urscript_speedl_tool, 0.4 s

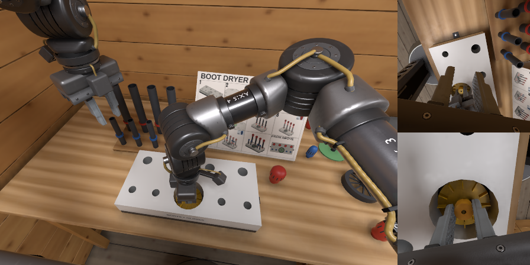R -30 512 225, 0 100 0, 2 0 -100, 26. L -216 271 315, 0 100 0, 59 0 81, 28. Base. Camera 578, 0 73 69, 100 0 0

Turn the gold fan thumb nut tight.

speedl(in_tool([0.000, 0.000, 0.000, 0.00, 0.00, 0.46]), a=5) # right
rq_move(209) # right
speedl(in_tool([0.000, 0.000, 0.000, 0.00, 0.00, 0.00]), a=5) # left
rq_move(189) # left
set_base([0.000, 0.000, 0.000])
